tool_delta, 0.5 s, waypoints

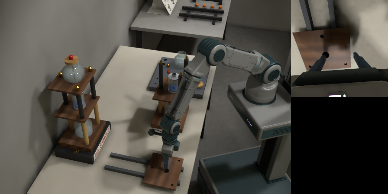R 85 1300 1103, -1 100 0, 28 0 96, 91. Base. Camera 1325, -1 64 77, 100 2 0

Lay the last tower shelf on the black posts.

R500500537500500500500 B500500500
